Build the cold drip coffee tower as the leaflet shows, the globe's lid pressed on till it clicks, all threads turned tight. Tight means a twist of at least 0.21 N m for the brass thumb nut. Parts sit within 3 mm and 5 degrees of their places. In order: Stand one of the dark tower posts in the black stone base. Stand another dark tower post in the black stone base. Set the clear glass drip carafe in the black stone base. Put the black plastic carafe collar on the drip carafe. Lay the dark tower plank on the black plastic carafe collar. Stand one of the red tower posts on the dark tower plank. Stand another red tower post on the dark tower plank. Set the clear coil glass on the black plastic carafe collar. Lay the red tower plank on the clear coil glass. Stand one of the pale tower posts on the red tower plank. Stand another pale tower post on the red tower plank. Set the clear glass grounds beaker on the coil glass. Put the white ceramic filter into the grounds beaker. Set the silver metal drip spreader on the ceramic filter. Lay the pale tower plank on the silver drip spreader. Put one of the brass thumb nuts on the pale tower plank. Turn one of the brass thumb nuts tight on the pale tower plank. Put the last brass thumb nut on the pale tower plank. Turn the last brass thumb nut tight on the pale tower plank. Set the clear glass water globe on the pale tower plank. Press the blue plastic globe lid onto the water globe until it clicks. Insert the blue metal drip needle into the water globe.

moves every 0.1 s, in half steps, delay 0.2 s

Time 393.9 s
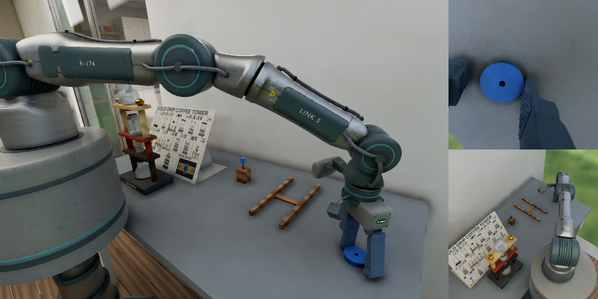C520 R565606354499600508485492598056e482499365

hold
R496498500500500500493
hold
R496492500500498500504
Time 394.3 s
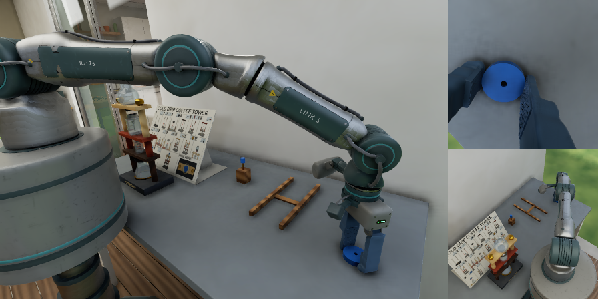C520 R565606354499600508485492598048e482499365

R496480500
R496464500
R496450500
R496450500
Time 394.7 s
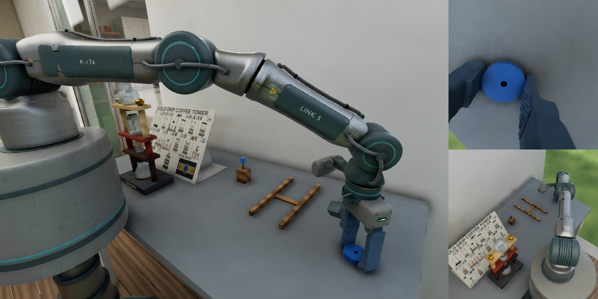C520 R565604354499600508484492598048e482498365

R496458500
R494474500
R496486500
hold
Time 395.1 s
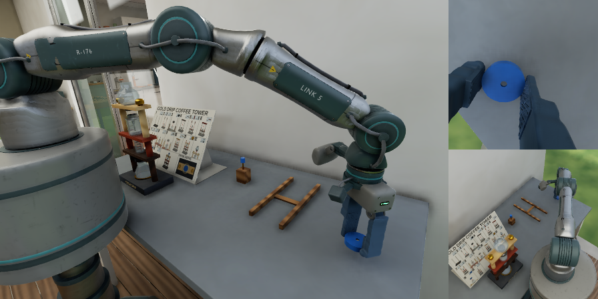C520 R565596354499600508484492598048e482489365

hold
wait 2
R494494500
hold
hold
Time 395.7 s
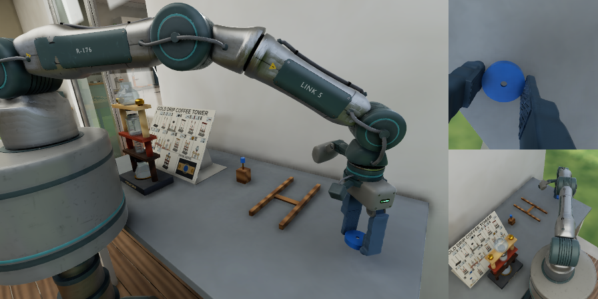C520 R565595354499600508484492598048e482488365

hold
R482486509
R469476520500500498500
R454462532
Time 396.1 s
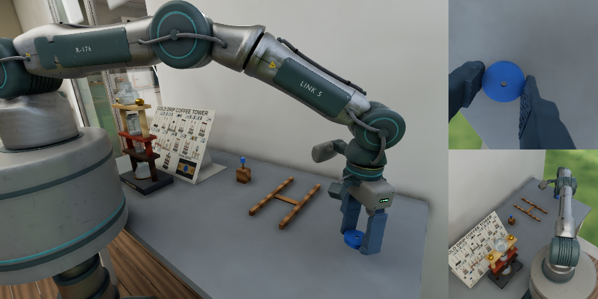C520 R565595354498600508484492598048e482487365

R440458539500500498500
R430450546
R425446552502500498500
R421444556
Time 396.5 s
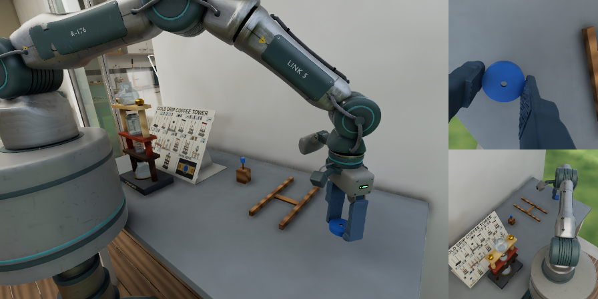C520 R557589360500600508484493598048e480469368

R417442556502500498500
R417440558
R417440558502500498500
R417440558
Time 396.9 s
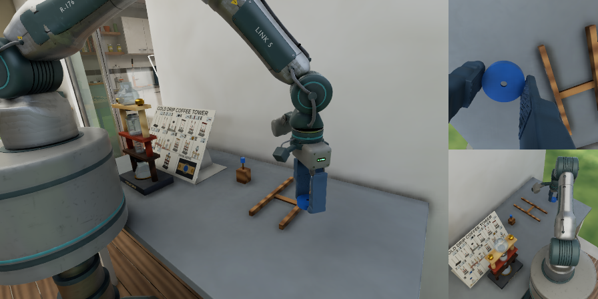C520 R541579371503600508484493598048e472446374

R417440556502500500500
R417440556502500500500
R417442556502500498500
R417442558502500498500
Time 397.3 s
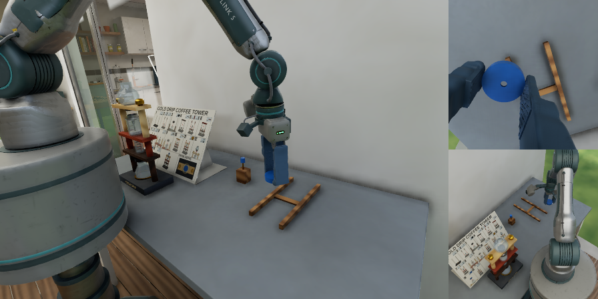C520 R525567383505600508484492598048e461428381

R417442558502500498500
R419440558
R419440556502500498500
R417442556
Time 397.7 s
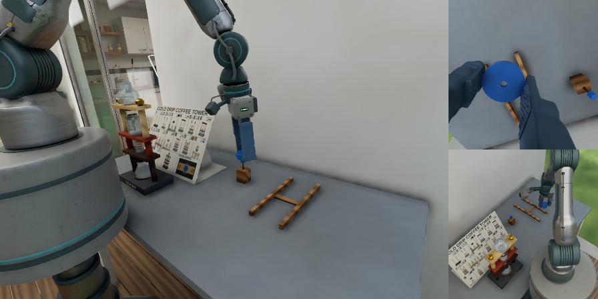C520 R508555395507599509484492598048e447414387

R417442556502500498500
R419442558
R419440558502498498500
R419442556
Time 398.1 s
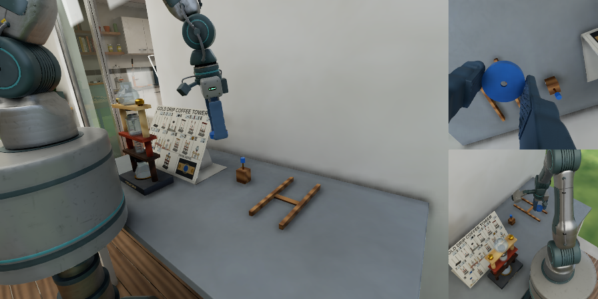C520 R491544407509599509484492598048e429403392

R419442556502500498500
R421442556
R419440558502500498500
R419440558
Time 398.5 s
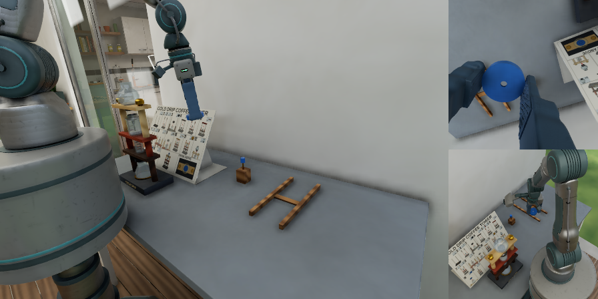C520 R475532419511599510483492598048e409395394

R419440558502500498500
R421442558502500498500
R421442558
R421440558502498500500
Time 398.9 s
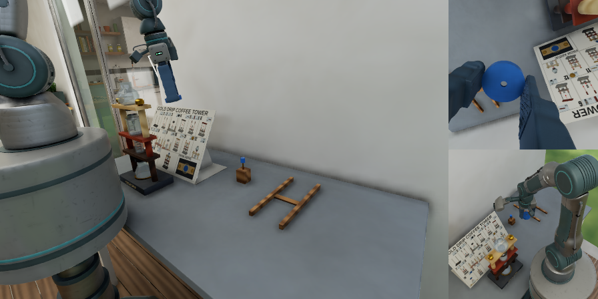C520 R458520431513599510483492598048e389391389

R421440558504498498500
R421440558
R421440560502500498500
R421444560
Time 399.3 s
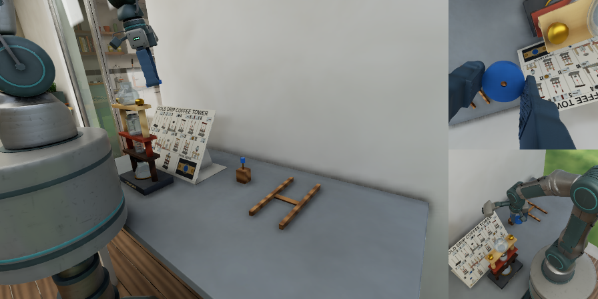C520 R442509442516598510483492598048e377391379

R419448560502500500500
R419458560502500500500
R421472560502500498500
R435504551
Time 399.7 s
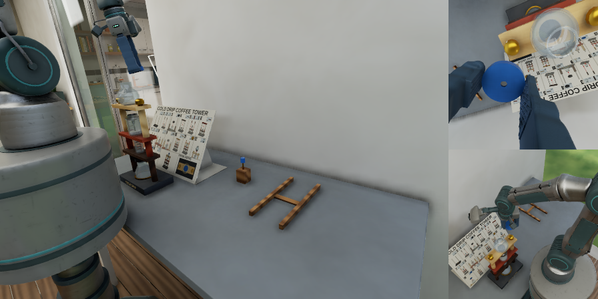C520 R425498454518598511483492598048e376392371

R450530539502500500500
R471542522
R486538509
R496522500
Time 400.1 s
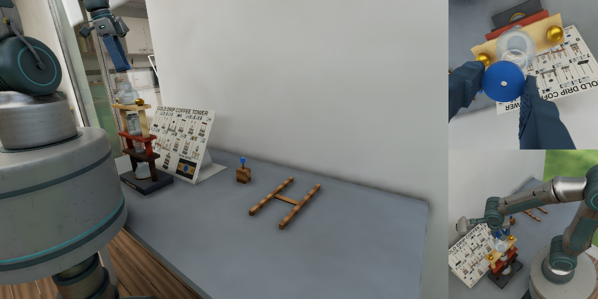C520 R411498465519597511483492598048e380392375

R498506498
hold
hold
R500498500
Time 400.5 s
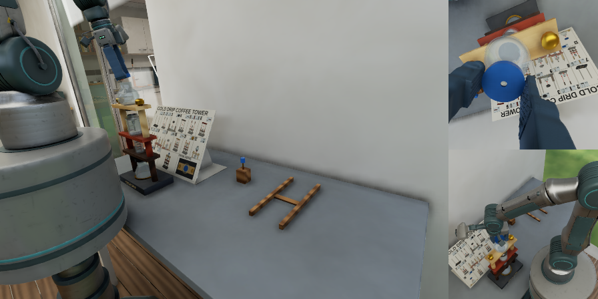C520 R409503466519597512483492598048e381391378

hold
R500500498
R500504494
R502506494500498502500
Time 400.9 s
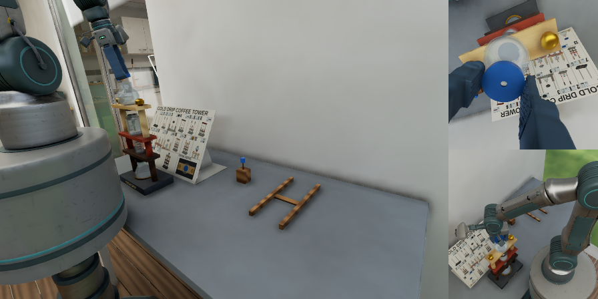C520 R409503466519598512483492598048e381391379

R502508496
R500508498
R498508498
R500504498
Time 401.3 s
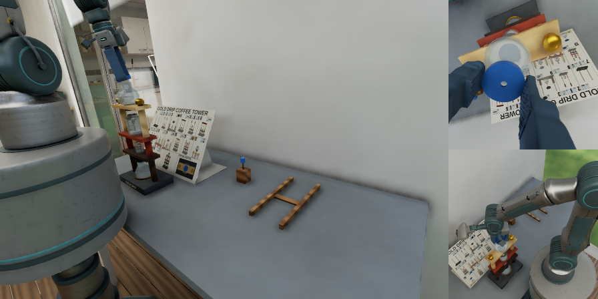C520 R410505466518598512482492598048e381391379

R504500500
R504500498498500504500
R502502498497502510500
R502502498497502516500
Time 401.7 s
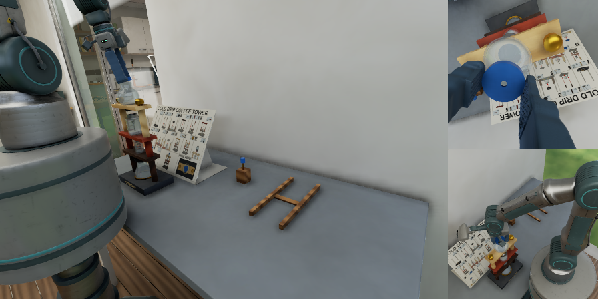C520 R410506466518598512482492598048e382391380

R502502498497500518500
R500502496497500520500
R498504496497500518500
R498506498499500514500
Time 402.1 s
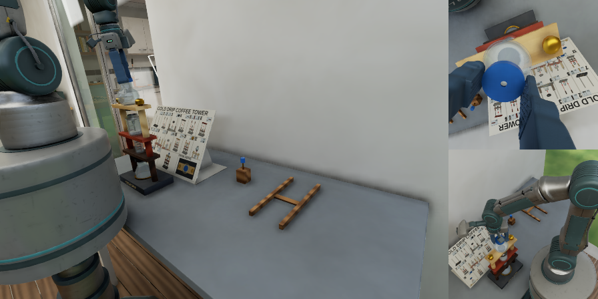C520 R411507466506599509484492598048e382391384

R498506498
R498504496500500502500
R498504496
R498504498
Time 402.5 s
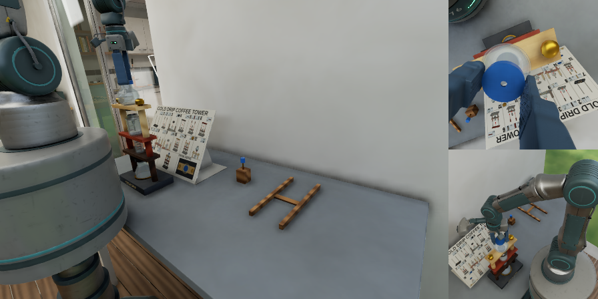C520 R410509466498600508484492598048e383391387

R500498498
hold
hold
R498498498
hold
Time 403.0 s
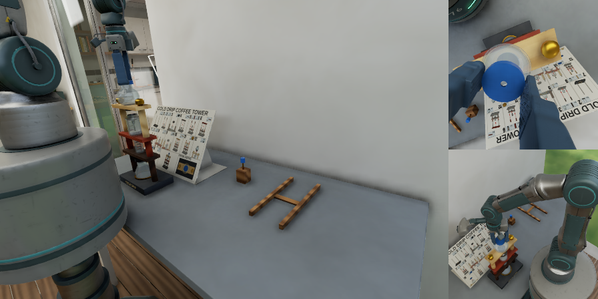C520 R410509466498600508484492598048e383391387

hold
R500502498
R500504498
R500508498
R500512498
R498514498
R498516498
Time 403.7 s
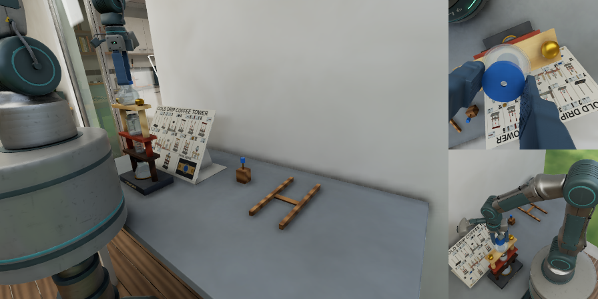C520 R410509466498600508484492598048e383391387

R498516498
R498516498
R498514498
hold
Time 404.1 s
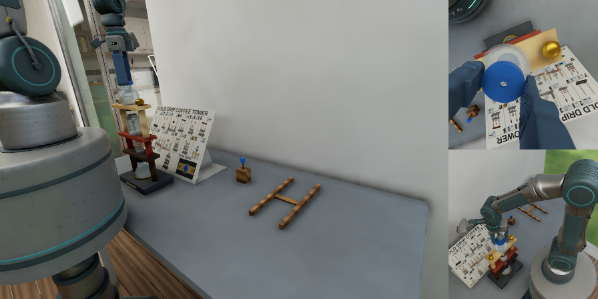C520 R410509466498600507484493599048e384391388

R498508498
R498502498
R498498498
R498494498
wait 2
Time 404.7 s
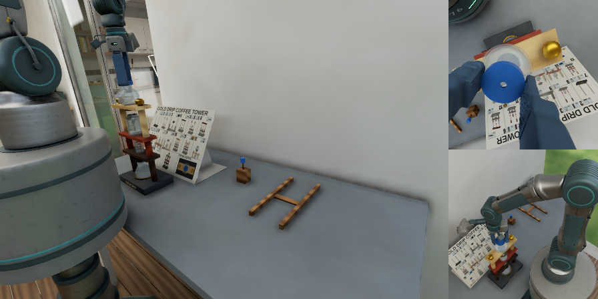C520 R410510466498600507484492598048e384391388

hold
R500496498
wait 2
R502496496
hold
R502498496
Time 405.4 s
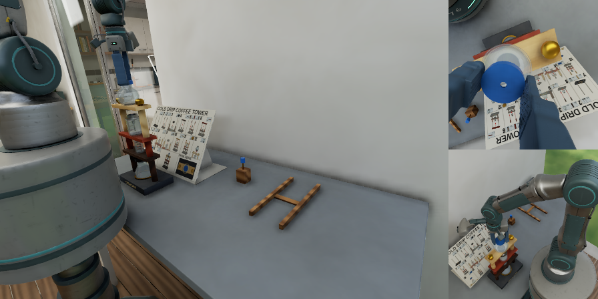C520 R410509466498600508484492598048e383391387

hold
hold
hold
R500498498500500500507
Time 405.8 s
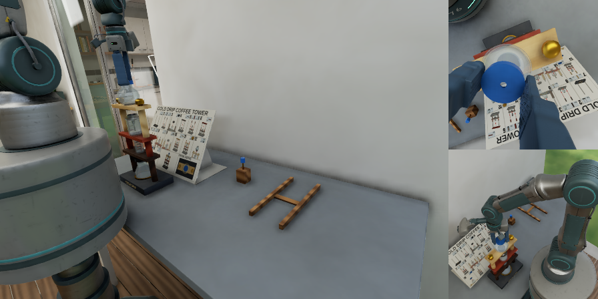C520 R411509465498600508484491598048e383391387

R500496500500500500514
hold
R498498498
hold
hold
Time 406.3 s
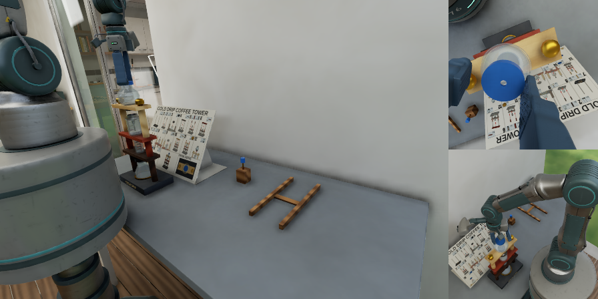C520 R411509466498600508484492598062e383391387

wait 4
R500500498
hold
hold
hold
R500478498
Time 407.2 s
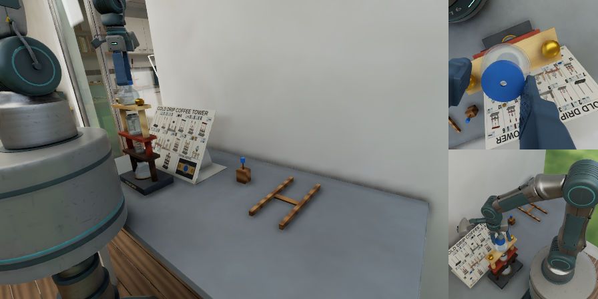C520 R411509466498600508484492598062e383391387

R498458500
R498440502
R502436502
R514454499
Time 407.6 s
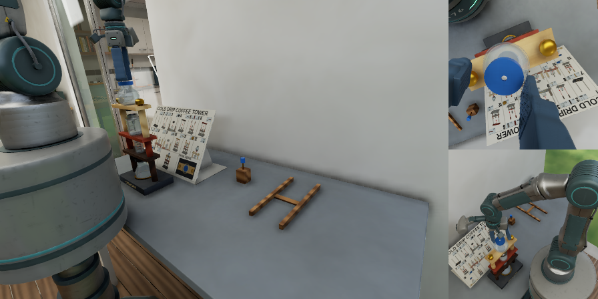C520 R410504466498600508484491598062e382391385

R530480494498500500496
R556510489
R579530486498500500493
R595542483498500498500
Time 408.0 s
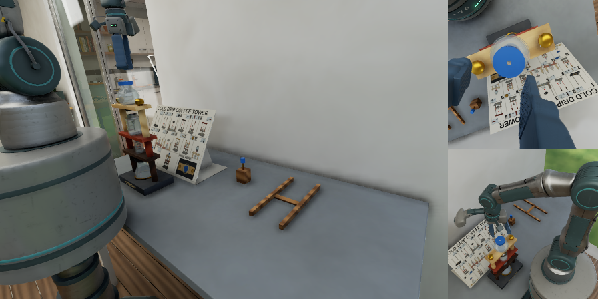C520 R415497466498600508484492598060e381391382

R601548483498500498497
R601550481498500498500
R601552481498500498497
R599552483496500496500
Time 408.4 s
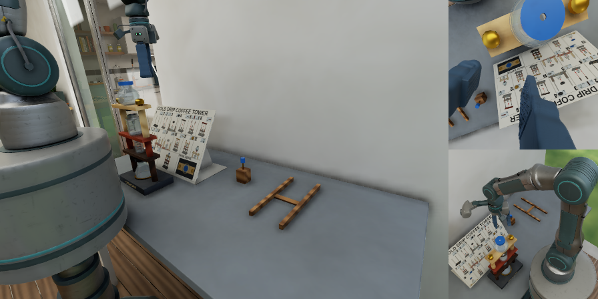C520 R435506463497600507484493599052e387391392

R601552483496500496497
R601554483
R601554483498500498497
R601552483
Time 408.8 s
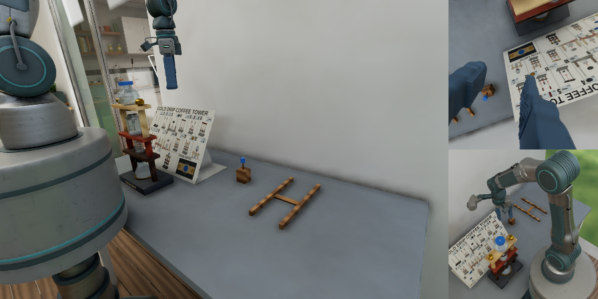C520 R456517460498600504484495599046e400394403

R601552485498500496497
R601554485498500496500
R599554485498500496500
R595558485498500496500
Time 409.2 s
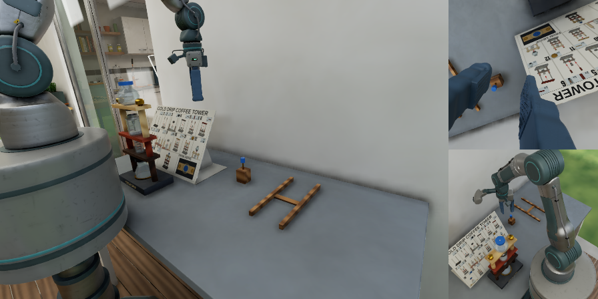C520 R477528456498600503484497599040e417400411

R591564485498500496496
R583576488
R575584488498500496500
R562594491
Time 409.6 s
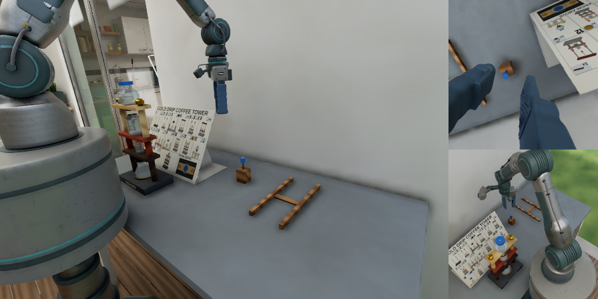C520 R497541453499600501484498599036e434411416

R548600493
R532604496
R520600497500500498497
R508580500
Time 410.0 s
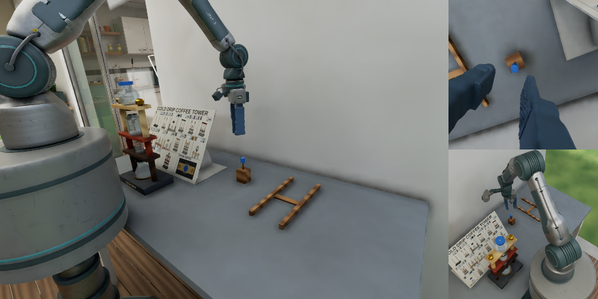C520 R509561451499600500484500599036e450425420

R502554500
R498524500
hold
hold
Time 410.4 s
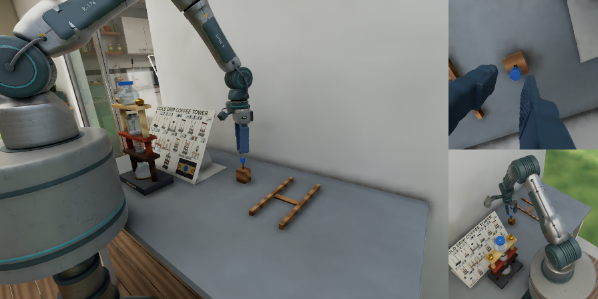C520 R511577451499600500484500599033e458436424

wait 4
R496496500
hold
hold
R498498500
